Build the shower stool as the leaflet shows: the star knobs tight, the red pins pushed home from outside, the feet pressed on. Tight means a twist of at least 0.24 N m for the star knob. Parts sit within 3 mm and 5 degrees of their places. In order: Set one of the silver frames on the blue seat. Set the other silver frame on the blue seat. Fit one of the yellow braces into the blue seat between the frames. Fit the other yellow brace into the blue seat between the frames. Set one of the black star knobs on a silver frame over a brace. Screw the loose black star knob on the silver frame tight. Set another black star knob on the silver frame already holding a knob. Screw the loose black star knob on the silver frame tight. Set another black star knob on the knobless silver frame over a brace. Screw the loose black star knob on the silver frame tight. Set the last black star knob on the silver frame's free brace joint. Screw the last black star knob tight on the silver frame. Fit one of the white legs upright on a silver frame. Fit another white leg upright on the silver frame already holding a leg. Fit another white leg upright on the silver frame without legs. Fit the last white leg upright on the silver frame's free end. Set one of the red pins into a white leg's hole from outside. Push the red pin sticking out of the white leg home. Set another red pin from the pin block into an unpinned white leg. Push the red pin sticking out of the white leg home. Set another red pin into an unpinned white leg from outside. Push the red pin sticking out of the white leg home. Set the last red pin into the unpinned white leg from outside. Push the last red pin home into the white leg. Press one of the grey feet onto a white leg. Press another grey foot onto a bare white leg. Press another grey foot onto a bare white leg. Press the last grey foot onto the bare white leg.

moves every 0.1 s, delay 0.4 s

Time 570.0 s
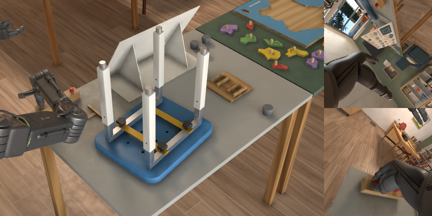C541 R388783584500600501461499592008t513528605i520546605m504550605r492535548l482535543e434727497 L353737649537497593407495537081t512510603i520412605m505411605r492466556l482468551e277702561

R507472485501503506500 L536515472486493498500t500496500i500503500m500505500
R510483479501504509500t500512496i499495498m500493497r500501500 L529511476488495498500t500497500i500503500m500504500
R512490475501505510500t500514495i498494498m500492496 L525509478489496498500t500499500i500500499m500501500
R516494469501507513500 L528509478487495497500t500501500i500499500
R521498460502509517500m500491496 L531511477484492498500t500500499i500500499m500501500
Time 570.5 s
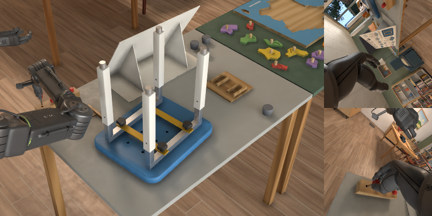C541 R389770582498600502462498593008t513528605i520546605m504550605r491535547l482535543e438724497 L365743641529511595404503529052t513492605i520427606m505429605r492466556l482468550e278709560

R525501453503510521500t501514495 L532513477481490498500t500494499i500503500m500504499r500500499l500499499
R527503449503510522500 L531513477479489498500t500498500m500501500l500499500
R527503448503511522500 L528512479478489498500
R526503448503511522500 L526511480478489498500
R526504448503511523500 L524510482479489497500t500501500
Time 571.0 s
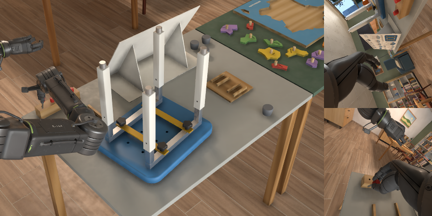C541 R395767570480598505473490596007t512528604i519546605m505550605r491536547l482535543e450727485 L377749632522529593403512519049t513491604i520428605m505431605r492466556l482468550e282712561

R527504450503511523500e519492434 L523509483479489497500r500500501
R529505451502510523500 L522509484479489497500
R531505454502510522500 L521507486479489497500
R531505458502510521500e515473454 L518507487480490497500
R531504465502510519500e506483458 L516505490482491497500
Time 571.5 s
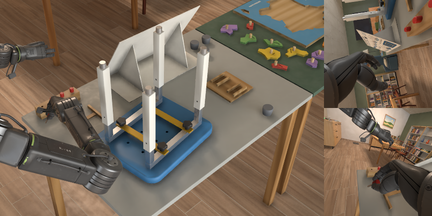C541 R405768549452586515493480598007t513528604i519546605m505550605r491536547l482535543e461732456 L389755624509555583402519498046t512490604i520431605m505432605r492466555l482467550e294706567

R530504470502510518500 L514505490483492497500
R533504470502510518500 L514505491482491497500
R537503468503510520500 L515506490481490497500
R543503467504511521500 L517506489480490497500
R546504468504511522500 L517506488479490497500
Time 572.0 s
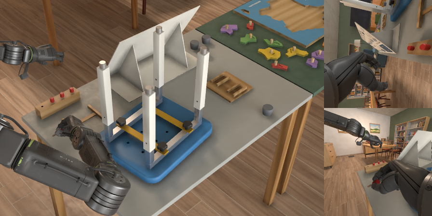C541 R418769532431567526514478597007t513528604i519546605m505550605r491536547l482535543e468724433 L397759618501577564404520478046t512490604i520431605m505432605r492467556l482467550e304704569

R547504469504512523500e463525471 L517506489479489496500e524496499
R547504470504512523500e460528479 L517507490479489496500
R547505470504512523500e459530487 L517508490480489496500
R547506470503511522500e464527494 L516510489480490497500
R546506470503511522500e470524500 L515515489480490497500
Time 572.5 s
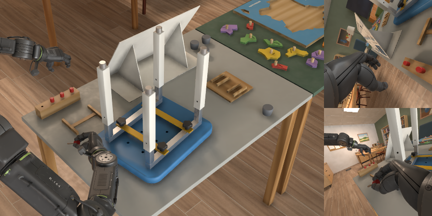C541 R435770520419544539535482592007t513528604i519546605m505550605r491536547l482535543e457731413 L404762613498592539410515460046t512490604i520431605m505432605r492467556l482467550e313702569

R543505472503510522500e476521505 L514519490481491497500
R536504476503509519500e481517508 L509522493487493498500
R527503482502507515500e488512508 L504522497
R515501489502504509500e494507506 L500516499
hold
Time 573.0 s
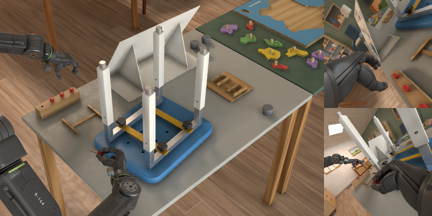C541 R456772508418516555554492584007t513528604i519546605m505550605r491536547l482535543e442742407 L411767608499599510418505443046t512490604i520431605m505432605r492467556l482467550e323703568

Rt499509497i499496498m500493496
hold
L499499499
R499500500t500510497i500497499m501493497
hold
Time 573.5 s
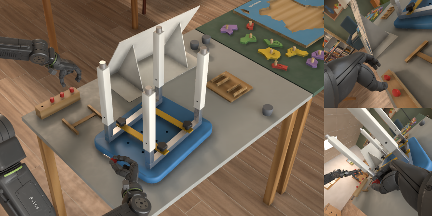C541 R465772502421501561561499579007t513528604i519546605m505550605r491536547l482535543e437746408 L413774607500600501421501439046t512490604i520431605m505432605r492466556l482467550e328707566

hold
L499504500t500495500i500505500m500505500
L498508500
Rt501511497m499493497 L498513499499500499500t500495500i500505500m500505500
L498514499t500496500i500505500m500505500
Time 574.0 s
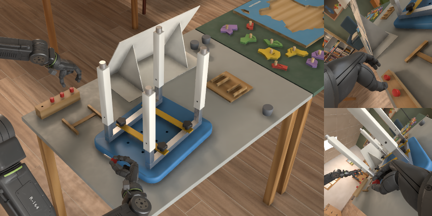C541 R465772503421500561561500579008t512528604i520545605m506550605r491536547l482535543e437746409 L413774606500600502421501439046t512490604i520431605m505432605r492466556l482467550e328707566

Rt501512496i499497499m499492497 L499514500t500496500i500505500m500505500
L499513500t500496500i500504500m500505500
Rt502512496i499496499 L499511500t500496500i500504500m500505500
Rm499491496 L499509499t500496500i500504500m500505500
L499506499t500496500i500504500m500506500
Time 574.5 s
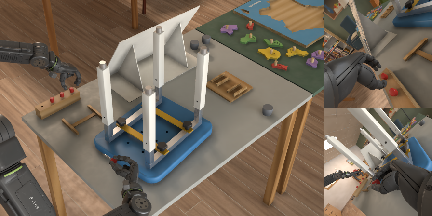C541 R465772503421500561561500579008t512528604i520545605m506550605r491536547l482535543e437746409 L413779606500600501421501439033t513484604i520438605m505439605r492466556l482467550e328709565

Lt500496500i500504500m500506500
Lt500496500i500504500m500506500
Lt500496500i500504500m500506500
Lt500495500i500505500m500506500
Lt500497500i500505500m500501499
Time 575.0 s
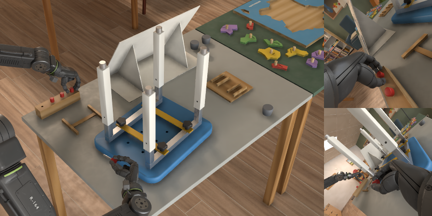C541 R465772503421500561561500579007t513528604i520545605m505550605r491536547l482535543e437746409 L413783607501600501421501439022t513479605i520444605m505446606r492466556l482467550e330712564

Lt500500499i500505500
Li500505500
Li500505500
Lt500497499i500501499m500502499
Lt500491498i499502498m500504498r500500498l500500499
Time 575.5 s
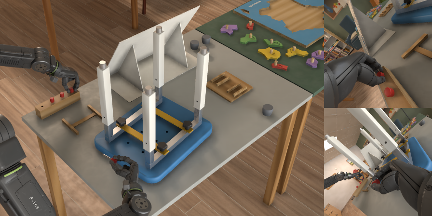C541 R465772503421500561561500579007t513528604i520545605m505550605r491536547l482535543e437746409 L413783607501600501421501439011t513475605i520451605m505451606r492466556l482467550e330712564

Lt501485496i498504497m500507497l500500498
R498498500500500497500 L498494499t501484496i498506498m500507497r500500497l501500498
R497497502500500492500 L498484499t501488497i499505498l501500498
R495495503501500486500 L499472500t501489497r500500498l501500498
R493494504502500481500 L499463500r500500498l500500498
